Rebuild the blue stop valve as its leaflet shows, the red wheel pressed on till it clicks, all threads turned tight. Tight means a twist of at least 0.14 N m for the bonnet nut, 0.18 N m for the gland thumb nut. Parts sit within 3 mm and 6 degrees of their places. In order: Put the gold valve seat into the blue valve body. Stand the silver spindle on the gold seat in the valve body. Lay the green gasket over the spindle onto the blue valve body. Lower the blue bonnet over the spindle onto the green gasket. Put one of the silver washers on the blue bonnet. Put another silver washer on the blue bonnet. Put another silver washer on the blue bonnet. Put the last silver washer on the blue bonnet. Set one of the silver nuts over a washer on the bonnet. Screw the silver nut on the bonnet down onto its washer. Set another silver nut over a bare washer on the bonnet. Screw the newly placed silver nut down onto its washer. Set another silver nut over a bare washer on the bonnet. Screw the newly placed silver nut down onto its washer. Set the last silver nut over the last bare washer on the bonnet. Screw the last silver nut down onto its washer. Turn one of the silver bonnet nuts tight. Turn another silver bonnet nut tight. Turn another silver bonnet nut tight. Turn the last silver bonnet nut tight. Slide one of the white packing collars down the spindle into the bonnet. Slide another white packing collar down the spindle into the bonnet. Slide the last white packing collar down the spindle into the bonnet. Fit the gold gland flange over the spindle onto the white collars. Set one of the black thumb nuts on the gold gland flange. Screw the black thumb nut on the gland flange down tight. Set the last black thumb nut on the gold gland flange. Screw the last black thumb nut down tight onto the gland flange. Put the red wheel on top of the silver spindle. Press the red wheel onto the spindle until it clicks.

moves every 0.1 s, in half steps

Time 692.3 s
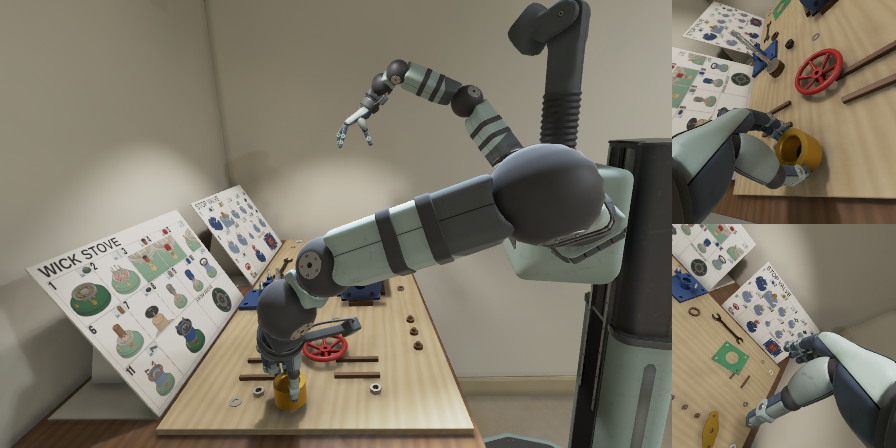C514 R515501537500600500401500512081t513490603i518589604m503590605r489590602e599475516 L473587365501600500544500410043t513487604i520432605m506433605r492466549e545512327

L507450509
L510448523
L517454543500502500500r500499499
L524462563500504500500
L530468581500506500500
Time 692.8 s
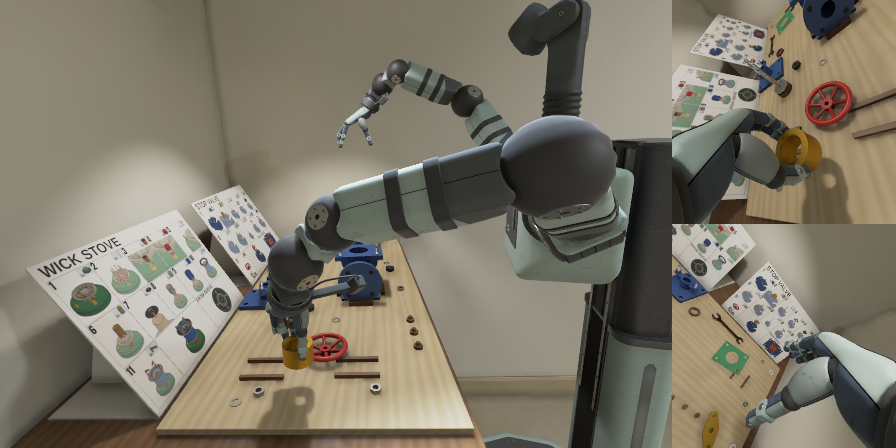C514 R515501538500600500401500512081t513490603i518589604m503590605r489590602e599475516 L477576376500600500542500409043t513488605i520432605m506433605r492464547e547506328

L532468588499506502500
L534470589500506500500
L534468589500506500500
L534470589500506500500
L533470586502506501500e483482532
